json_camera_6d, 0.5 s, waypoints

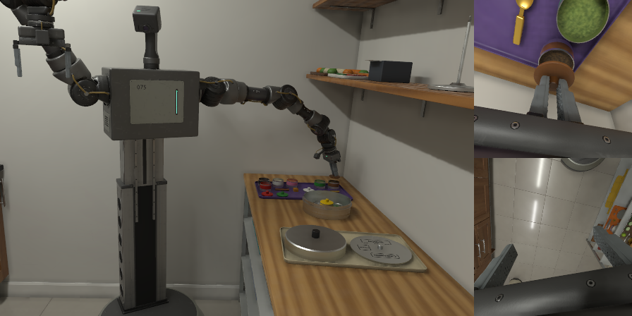R -539 -238 1070, -5 97 24, 88 -7 47, 110. L 513 79 2001, 29 91 30, -22 -24 94, 13. Base. Camera 624, 5 -97 -24
{"right": {"position": [-0.539, -0.238, 1.070], "rotation": [-0.475, -0.237, 0.847, 0.879, -0.073, 0.472], "gripper": 0.110}, "left": {"position": [0.513, 0.079, 2.001], "rotation": [-0.933, 0.336, -0.128, -0.218, -0.244, 0.945], "gripper": 0.013}, "base": [0.000, 0.000, 0.000]}

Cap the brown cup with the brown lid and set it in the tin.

{"right": {"position": [-0.539, -0.237, 1.070], "rotation": [-0.475, -0.237, 0.847, 0.879, -0.073, 0.472], "gripper": 0.110}, "left": {"position": [0.513, 0.119, 2.015], "rotation": [-0.933, 0.338, -0.125, -0.218, -0.252, 0.943], "gripper": 0.000}, "base": [0.000, 0.000, 0.000]}
